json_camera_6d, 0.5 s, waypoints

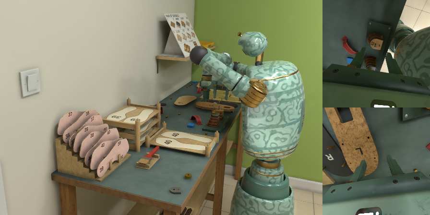R 287 -57 2088, -1 96 29, -38 27 -88, 57. L 341 -62 1879, -2 95 30, 92 13 -36, 56. Base. Camera 645, 2 -95 -30
{"right": {"position": [0.287, -0.057, 2.088], "rotation": [0.924, 0.124, -0.362, -0.383, 0.267, -0.884], "gripper": 0.057}, "left": {"position": [0.341, -0.062, 1.879], "rotation": [0.382, -0.265, 0.886, 0.924, 0.135, -0.358], "gripper": 0.056}, "base": [0.000, 0.000, 0.000]}

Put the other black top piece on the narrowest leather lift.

{"right": {"position": [0.166, -0.068, 2.124], "rotation": [0.630, 0.512, -0.584, -0.767, 0.291, -0.572], "gripper": 0.057}, "left": {"position": [0.340, -0.061, 1.880], "rotation": [0.381, -0.265, 0.886, 0.924, 0.132, -0.358], "gripper": 0.056}, "base": [0.000, 0.000, 0.000]}
